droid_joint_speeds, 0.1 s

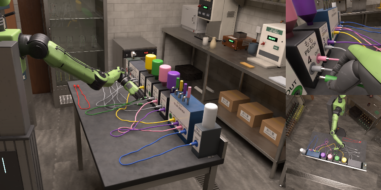R joints 9 51 62 -99 160, 304 -714 73, 10 -64 -76, -98 -19 3, 3, tips 15 34 124, 16 59 126, 6 44 64, -10 42 56. Torso joints 779. Base. Camera -1289 -492 845, 90 -12 -42, -12 -99 4

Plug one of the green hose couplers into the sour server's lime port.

[-0.41, 0.22, 0.89, -0.36, -0.22, 1.00, 0.000, 0.019, -0.010, -0.001, -0.019, -0.008, 0.000, 0.000, 0.000, 0.000, 0.000, 0.000, 0.000, 0.000, 0.000, 0.00]
